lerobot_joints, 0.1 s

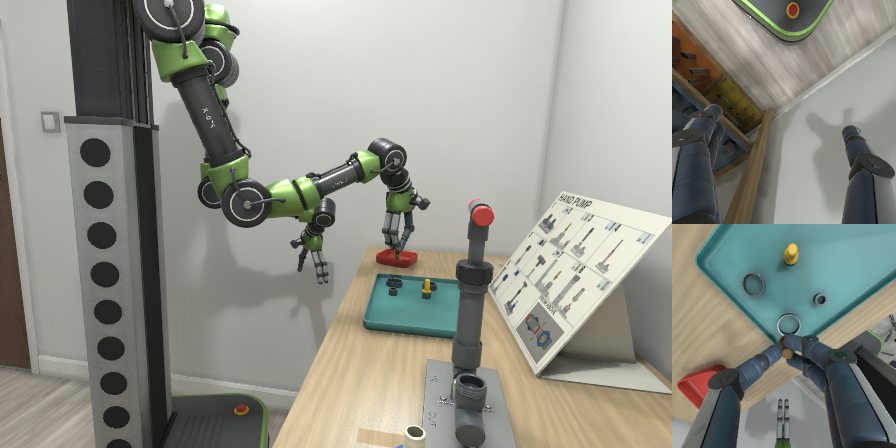R joints -12 14 100 16 -78 156, 586 -88 873, -1 -1 -100, -80 -60 1, 2, tips 0 -10 146, 12 9 147, -12 9 147. L joints -5 -6 93 -34 -109 -60, 379 252 688, 0 0 -100, -50 87 0, 126, tips 0 75 145, 12 -74 147, -12 -74 147. Torso joints 604. Camera 306 -1046 1103, 12 98 -18, 99 -11 3
{"right_j1.pos": -11.6, "right_j2.pos": 14.5, "right_j3.pos": 99.5, "right_j4.pos": 16.2, "right_j5.pos": -77.8, "right_j6.pos": 156.2, "right_grip.pos": 2, "right_thumb_x.pos": 0.0, "right_thumb_y.pos": -10.4, "right_thumb_z.pos": 145.6, "right_index_x.pos": 11.5, "right_index_y.pos": 9.0, "right_index_z.pos": 146.9, "right_middle_x.pos": -11.5, "right_middle_y.pos": 9.1, "right_middle_z.pos": 146.8, "left_j1.pos": -5.2, "left_j2.pos": -6.4, "left_j3.pos": 93.0, "left_j4.pos": -33.8, "left_j5.pos": -108.9, "left_j6.pos": -59.9, "left_grip.pos": 100, "left_thumb_x.pos": 0.0, "left_thumb_y.pos": 75.2, "left_thumb_z.pos": 145.4, "left_index_x.pos": 11.5, "left_index_y.pos": -74.1, "left_index_z.pos": 146.5, "left_middle_x.pos": -11.5, "left_middle_y.pos": -74.1, "left_middle_z.pos": 146.5, "t1.pos": 604.4}

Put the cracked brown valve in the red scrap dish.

{"right_j1.pos": -18.7, "right_j2.pos": 20.0, "right_j3.pos": 90.9, "right_j4.pos": 14.1, "right_j5.pos": -73.5, "right_j6.pos": 159.2, "right_grip.pos": 1, "right_thumb_x.pos": 0.0, "right_thumb_y.pos": -10.4, "right_thumb_z.pos": 144.6, "right_index_x.pos": 11.5, "right_index_y.pos": 9.0, "right_index_z.pos": 145.9, "right_middle_x.pos": -11.5, "right_middle_y.pos": 7.9, "right_middle_z.pos": 146.3, "left_j1.pos": -5.1, "left_j2.pos": -6.4, "left_j3.pos": 93.1, "left_j4.pos": -33.8, "left_j5.pos": -108.9, "left_j6.pos": -59.9, "left_grip.pos": 100, "left_thumb_x.pos": 0.0, "left_thumb_y.pos": 75.2, "left_thumb_z.pos": 145.4, "left_index_x.pos": 11.5, "left_index_y.pos": -74.1, "left_index_z.pos": 146.5, "left_middle_x.pos": -11.5, "left_middle_y.pos": -74.1, "left_middle_z.pos": 146.5, "t1.pos": 604.4}
